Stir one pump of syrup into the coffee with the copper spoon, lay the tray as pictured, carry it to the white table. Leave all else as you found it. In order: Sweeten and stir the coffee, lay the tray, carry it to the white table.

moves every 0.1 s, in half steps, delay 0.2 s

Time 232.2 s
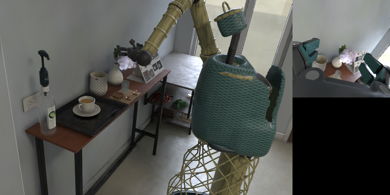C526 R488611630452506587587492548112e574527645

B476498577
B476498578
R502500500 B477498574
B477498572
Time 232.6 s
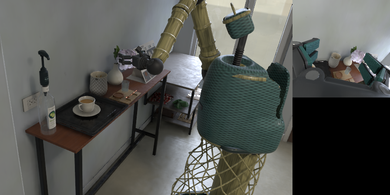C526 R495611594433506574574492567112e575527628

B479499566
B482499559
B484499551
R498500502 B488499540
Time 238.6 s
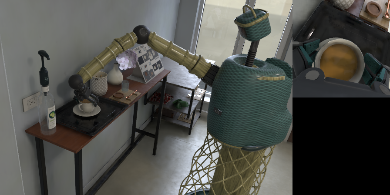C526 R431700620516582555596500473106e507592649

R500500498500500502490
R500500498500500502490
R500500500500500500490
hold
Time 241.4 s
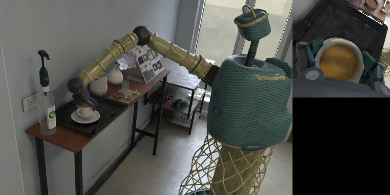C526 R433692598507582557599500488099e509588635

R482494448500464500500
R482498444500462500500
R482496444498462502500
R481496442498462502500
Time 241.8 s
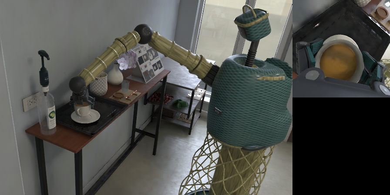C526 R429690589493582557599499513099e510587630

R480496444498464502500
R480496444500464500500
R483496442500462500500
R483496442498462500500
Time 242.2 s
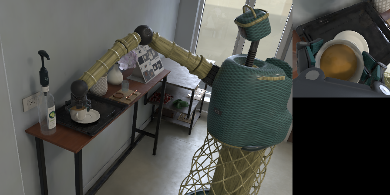C526 R424690577477582553592500539099e510588624

R483496442498462502500
R483498442498462502500
R483498442498462500500
R483496442498464500500
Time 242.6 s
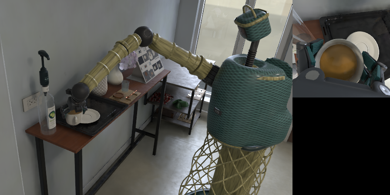C526 R420690565463582545577500564099e510589620

R483494442498462500500
R483496442498462500500
R483500442498464500500
R484508445498466500500
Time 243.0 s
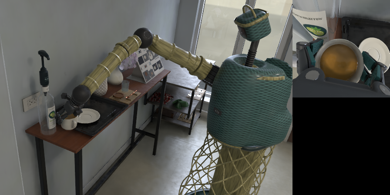C526 R416690552453582533556499583099e510591618

R484512447498466502500
R488512453498472502500
R491510463498478500500
R494508473498484500500
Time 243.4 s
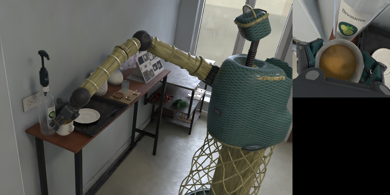C526 R412693540446582520534500594099e509595615

R497504482500488500500
hold
R502496496
R502494500498500500500
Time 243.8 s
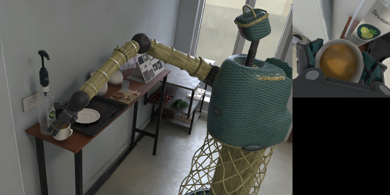C526 R410695535444582514524499597099e508597614

hold
R502496500
hold
hold
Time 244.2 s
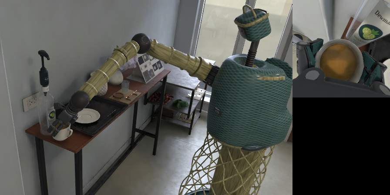C526 R410695535444582513523500597099e508597615

R504494498
hold
hold
hold
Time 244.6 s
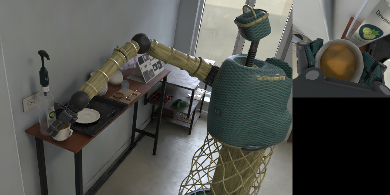C526 R410695535444582513523500597099e508597615

hold
hold
hold
hold
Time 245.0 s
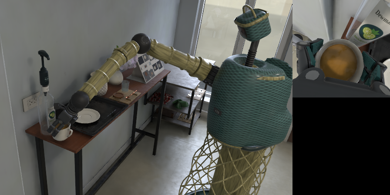C526 R410695535444582513523500597099e508597615

hold
hold
hold
R494502506
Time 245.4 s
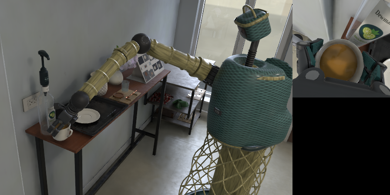C526 R410695535444582513523500597099e508597615

R485510513
R481518515
R483518513
R487516509
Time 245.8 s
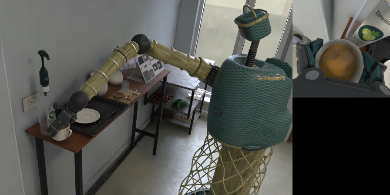C526 R408697537444582513523500597099e507600615

R496512506
R502506502
R502502500500500500513
hold
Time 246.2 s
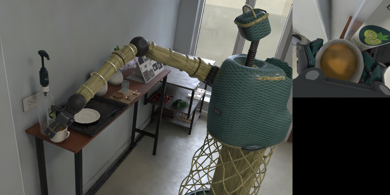C526 R405701539444582513523500597099e506602615

hold
hold
hold
hold
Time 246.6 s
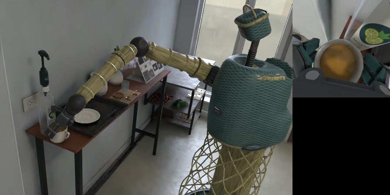C526 R405701538444582513523500597112e506602615

hold
hold
hold
R518490495
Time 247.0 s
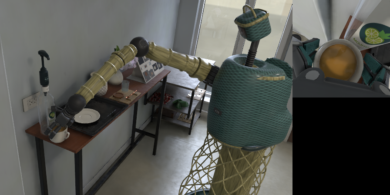C526 R405701539444582513523500597112e506602615

R539480491
R553458488
R557438487
R545416488502502502500
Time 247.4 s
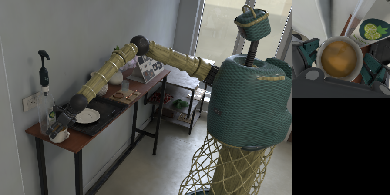C526 R411699537444582513523500597112e508596617

R529402490504504504500
R509394493504506506500
R494390496505508510500
R488388497505510512500
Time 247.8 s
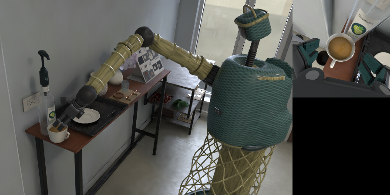C526 R419680535442580515525500597112e513584618

R486388497505510512460
R486390497505510512460
R486392497507510515460
R486392497507510515500
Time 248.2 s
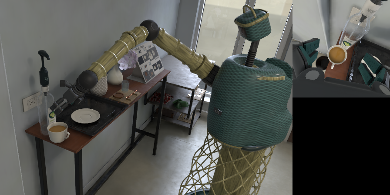C526 R417656535437574522532499595104e519575615

R486390497505510514500
R486390497505510514500e530472470
R486390499505510514500
R486392499505508512500
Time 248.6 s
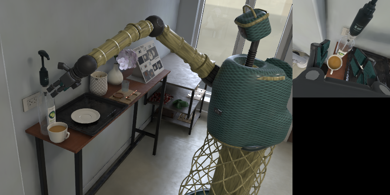C526 R414633534431567529539499592071e525569610

R482394505505508510500
R475394512505506508500
R472398518504504506500
R470402524
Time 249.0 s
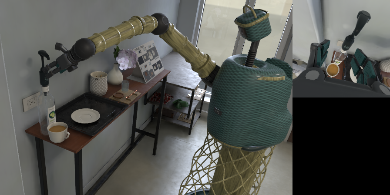C526 R410609535428560536544500590071e529566605

R470412524500500504500
R476436520
R483458513
R492480505
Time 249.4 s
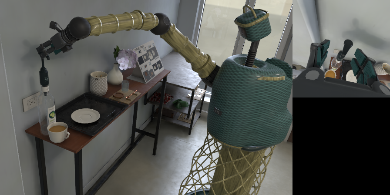C526 R404589540427558537546500589071e529566604

hold
hold
hold
hold
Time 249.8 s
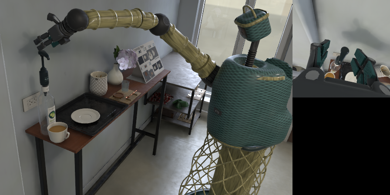C526 R402586541427558537545500589071e529566604

hold
R500500500
hold
hold
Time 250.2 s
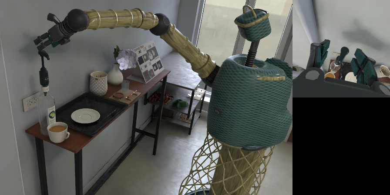C526 R402586541427557537545500589071e529566604

hold
R491496511500500500460
R480494524500500500460
R473494534500500500460
